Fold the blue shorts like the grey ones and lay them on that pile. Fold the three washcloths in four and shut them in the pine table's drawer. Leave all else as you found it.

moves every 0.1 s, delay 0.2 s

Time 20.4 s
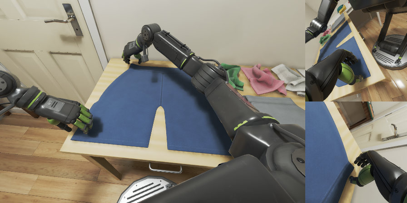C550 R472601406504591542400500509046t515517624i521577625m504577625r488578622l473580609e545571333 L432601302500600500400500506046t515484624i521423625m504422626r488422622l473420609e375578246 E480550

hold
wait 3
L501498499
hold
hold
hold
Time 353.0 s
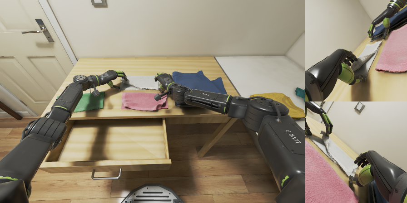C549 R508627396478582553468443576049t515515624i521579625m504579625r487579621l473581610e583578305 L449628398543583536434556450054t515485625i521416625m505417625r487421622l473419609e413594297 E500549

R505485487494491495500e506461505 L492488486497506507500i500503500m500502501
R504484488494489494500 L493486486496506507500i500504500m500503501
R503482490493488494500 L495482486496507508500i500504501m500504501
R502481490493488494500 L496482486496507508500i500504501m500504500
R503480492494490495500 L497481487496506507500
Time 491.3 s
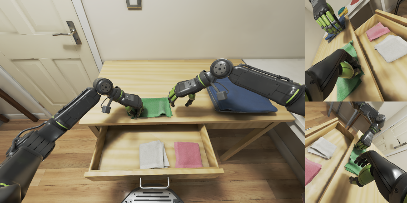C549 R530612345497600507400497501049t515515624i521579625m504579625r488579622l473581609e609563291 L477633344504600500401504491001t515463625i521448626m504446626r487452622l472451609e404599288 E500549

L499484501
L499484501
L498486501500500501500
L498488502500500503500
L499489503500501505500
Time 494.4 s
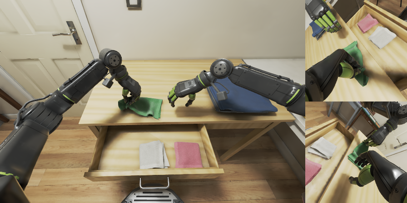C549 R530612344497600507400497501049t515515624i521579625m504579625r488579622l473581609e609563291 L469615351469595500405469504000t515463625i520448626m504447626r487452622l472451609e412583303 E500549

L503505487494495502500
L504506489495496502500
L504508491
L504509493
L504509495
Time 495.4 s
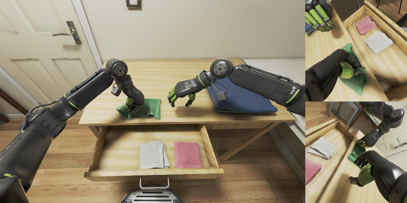C549 R530612344497600507400497501049t515515624i521579625m504579625r488579622l473581609e609563291 L473623343466594489406466500000t515463625i520448626m504447625r487452622l472451609e414587302 E500549

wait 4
L499499499
hold
hold
hold
Lt504465483i499517492m500509496r500498500l500497501
Lt502486494i500500498m500495499r499489501l498487502
L499499499t500513500i501482501m500485500r499472502l499474501
Lt500523499i500478500m500481500r500474500l499475499
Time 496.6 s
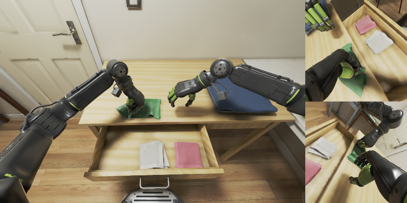C549 R530612344497600507400497501049t515515624i521579625m504579625r488579622l473581609e609563291 L473624343466594489406466500001t515463625i520448626m504447625r487452622l472451609e414588302 E500549

L499498499t500527499i500481499m500484499r501483499l502483498
L498498499t500514500i500488499m500488500r501492498l502491499
L498498500t500504500m500494500r501497499
L499498499l501498500
L499497499t500499500
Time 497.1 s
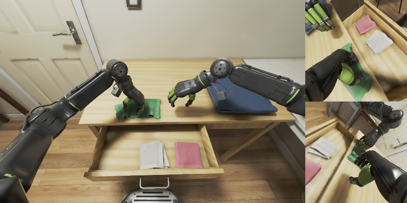C549 R530612344497600507400497501049t515515624i521579625m504579625r488579622l473581609e609563291 L472624343466593489406466500047t515486624i521424625m504424625r487423622l472421609e414588302 E500549

L498497499501499500500t500499500
L497495500501499497500
L497492500501499494500
L497488501501499492500
L496486503501499492500
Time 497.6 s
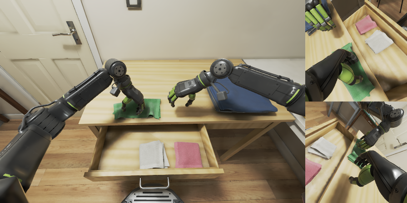C549 R530612344497600507400497501049t515515624i521579625m504579625r488579622l473581609e609563291 L472623343468594489405468499048t515485624i521422625m504422625r488421622l473419610e412587301 E500549

L495487504501499492500
L495488505501499493500
L494490506501498493500
L493491507501498494500
L491493508501498495500
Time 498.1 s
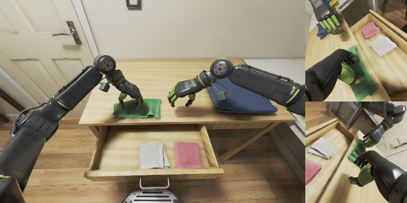C549 R530612344497600507400497501049t515515624i521579625m504579625r488579622l473581609e609563291 L470617346482598491402481496048t515485624i521421625m504422625r488421622l473419610e408587299 E500549

L490493510501497495500
L488494512501497494500
L486494514501498494500
L484495515501498495500
L483495517501497495500
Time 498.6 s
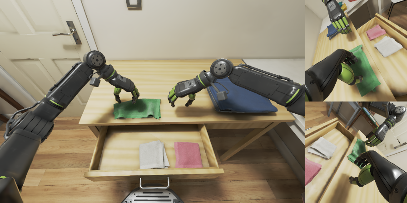C549 R530612344497600507400497501049t515515624i521579625m504579625r488579622l473581609e609563291 L465613352495600492401494491048t515485624i521421625m504422625r488421622l473419610e405587298 E500549

L482496518501497495500
L482497518501498495500
L488498511501499497500
L496499503501499499500
hold
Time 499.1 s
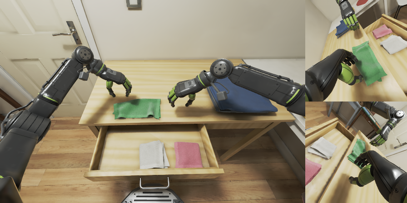C549 R530612344497600507400497501049t515515624i521579625m504579625r488579622l473581609e609563291 L457611361504600493401503487048t515485624i521421625m504422625r488421622l473419610e405585298 E500549

hold
hold
hold
R497500500500500501500t500512500i500488500m500488500r500488500l500487500 L505499501500501500500
R494500500 L511499503500502500500
R492502500500501501500t500512500i500488500m500488500r500487499l500487500 L517500504500502500500
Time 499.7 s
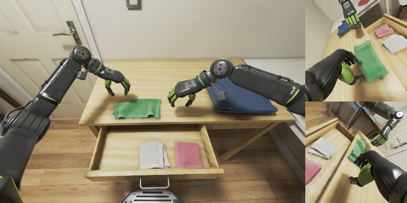C549 R530612344497600507400497501049t515515624i521579625m504579625r488579622l473581609e609563291 L456611362505600494401504486048t515485624i521421625m504422625r488421622l473419610e405585298 E500549

R490503501500501502500t500511500i500488500m500488500r500487499l500488500 L520501505500502500500
R489503500t500510500i500494500m500490500r500494500l500495500 L521502506500503500500
R488503500500500501500t500504500i500494500m500495500r500495500l500495500 L521503506500503500500
R488504501500500501500t500502500i500498500r500497500 L521503505500503500500
R488505501500501502500t500505498i500495499m500498499 L521503504501503500500
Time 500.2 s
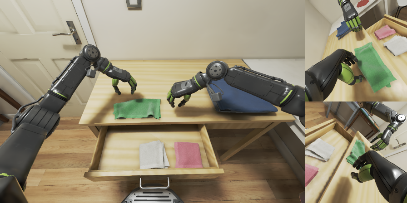C549 R526614345495600507400494501012t515533625i521560626m504560625r488560621l472562609e607565293 L465612365504600493401504490048t515485624i521421625m504422625r488421622l473419610e412584303 E500549

R488505500t500501500i500498500m500499500r500499500 L520504503501503500500
R488505500500500502500t500505499i500497499m500498500 L520504503500502500500
R488505501t501508497i500496498m501498499e493501506 L520504502500502500500
R487506501500500501500t499500500i500501500m501500500 L520505501500502500500e515496506
R487506501500501501500t499497501m500501500 L519506500500502500500
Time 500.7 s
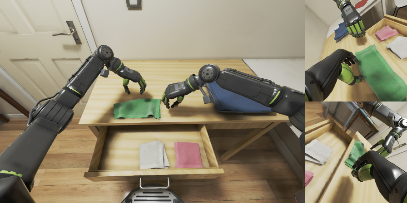C549 R519617346492599507400492502004t515537624i521556625m504557625r488557621l472559609e603567295 L476615368504600493400504496048t515485624i521421625m504422625r488421622l473419610e422583307 E500549

R487507500500501502500 L519506500501502500500
R486508500501500502500t500498501 L519508500
R486508501 L519508500500501500500
R486509501500500502500 L519509500500502500500
R487509501 L518509500
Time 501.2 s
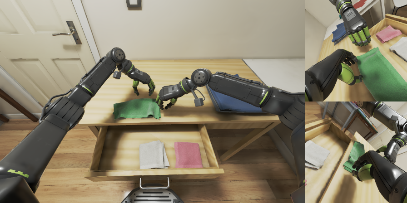C549 R512621347489599507401489503005t515537624i521557625m504557625r488557621l472559609e599569298 L487619369503600493400503499048t515485624i521421625m504422625r488421622l473419610e429582309 E500549

R487509500500500501500 L517509499500501500500
R488508500500500501500 L515509498500501500500
R490506500 L511507499501501500500
R494504500501500501500 L508504499
R497502499 L504501498
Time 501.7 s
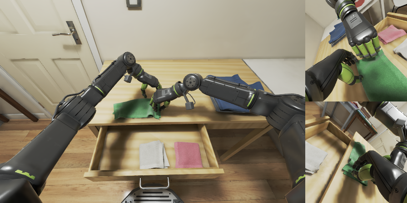C549 R505627347487599506401486502005t515537625i521557625m504557625r488557621l472559609e594573301 L497624369503600492400503502048t515485624i521421625m504422625r488421622l473419610e438582310 E500549

hold
hold
L499499499
R499499499
R498500499
R498502499
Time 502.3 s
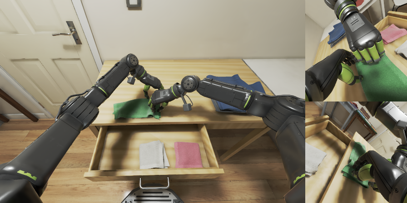C549 R503628348486599507401485502005t515537625i521557625m504557625r488557621l472559609e593574301 L499626369503600493400503502048t515485624i521421625m504422625r488421622l473419610e440583310 E500549

R498504499
R497505499
R496504498
R497504498
R498503499
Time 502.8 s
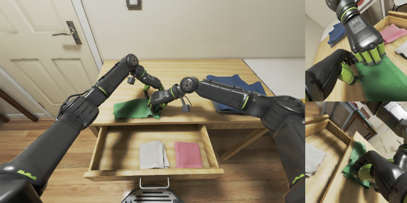C549 R502630348486599507401485502005t515537625i521557625m504557625r488557621l472559609e592575301 L499626369503600493400503502048t515485624i521421625m504422625r488421622l473419610e440583310 E500549

R498502499
hold
hold
hold
R500500499
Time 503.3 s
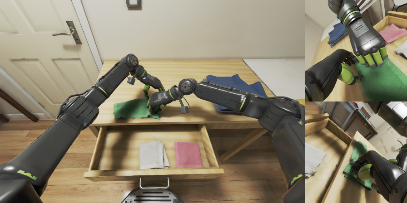C549 R501632348486599507401485502005t515537625i521557625m504557625r488557621l472559609e591576301 L499626369503600493400503502048t515485624i521421625m504422625r488421622l473419610e440583310 E500549

hold
R499500499
R499501499
hold
R499501499
hold
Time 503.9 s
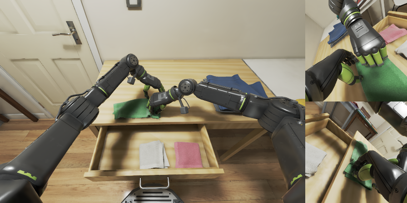C549 R501632348486599507401485502005t515537625i521557625m504557625r488557621l472559609e591576301 L499626369503600493400503502048t515485624i521421625m504422625r488421622l473419610e440583310 E500549

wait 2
R499500499500500499500t501487499i500512500m500512500r500512500l501509500
R497499499t501473498i500517500m500522500r500519500l500520500
R496498499500500498500t501470498i500519500
R497499499t500474498i500513500r500511500l500512500
R497501499500500498500t500482498i500510500m500505500r500506500l500505500
R496500499t500492500i500501500m500501500r499500500l500499500
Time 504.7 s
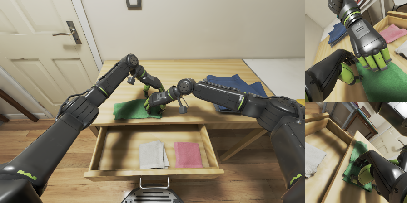C549 R500632348487599507401487502040t516518623i521571625m504575625r488574622l473577609e590576302 L499626369503600493400503502048t515485624i521421625m504422625r488421622l473419610e440583310 E500549

R496498499500500499500t500511502i500493500m500497500r500494500l500493500
R496499499500500498500t500528500i500486498m500493499
R496500499t502539495i500481496m500491498
R496500499500500499500m500492498r500497500l500497500
R496500499500500498500t501512498i500491499m500492500r500492500l500492500
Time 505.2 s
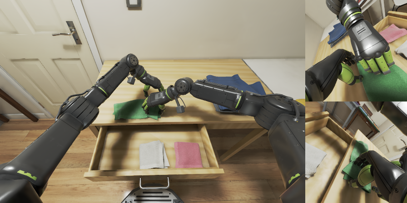C549 R499633348490599507401490502045t516514623i521572625m504576625r487574622l473575609e588575304 L499626369503600493400503502048t515485624i521421625m504422625r488421622l473419610e440583310 E500549

R496500499t499498502i500496501m500494501r500490500l500490500
R496500499500500499500t499494503i500497501r500490500l500491500
R496501499500500498500t499494502i500498501m500497501r500492500l500493500
R496501499t499495502m500497501r500494500l500495500
R497500499500500498500t499496501r500496500l500496500
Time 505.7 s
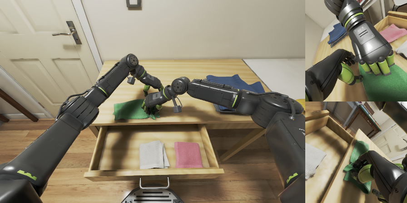C549 R497633348493600507400493502011t517535622i521558624m504565624r487563622l473564609e586575305 L499626369503600493400503502048t515485624i521421625m504422625r488421622l473419610e440583310 E500549

R498500499i500501501m500498500r500497500l500497500
R498500499i500501501r500497500l500497500
Rt500499500
Rt500499501
Rt500499501m500500501
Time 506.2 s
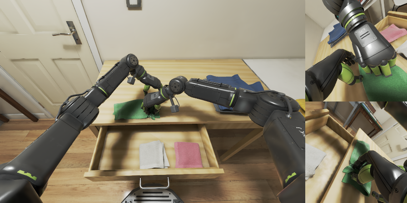C549 R496633348495600507400495502014t515529623i521556624m504561625r487556622l473558610e584574306 L499626369503600493400503502048t515485624i521421625m504422625r488421622l473419610e440583310 E500549

R500499499r500499499l500499500
R500497498m500499500r500498500l500498500
R499495498500500499500i500501501r500498500
Rm500498500
R498497499t500501500
R498498499i500499500r500499500l500499500
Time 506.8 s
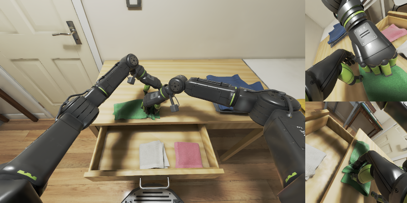C549 R496632348496600507400496502016t515528624i521556625m504560625r487553622l473555609e584573306 L499626369503600493400503502048t515485624i521421625m504422625r488421622l473419610e440583310 E500549

R498498499
R498498499m500499500r500499500
R497498499t500501500l500499500
R497499499r500499500
R497499499i500499500m500499500
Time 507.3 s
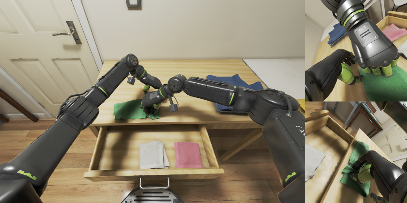C549 R495632347496600507400496502014t515528624i521555625m504558625r487552622l473554609e583573306 L499626369503600493400503502048t515485624i521421625m504422625r488421622l473419610e440583310 E500549

Rt500501500
Rr500499500
Rt500502500m500499500l500499500
hold
R501499500r500499500
R504499500i500499501m500499500l499499500
R506499500
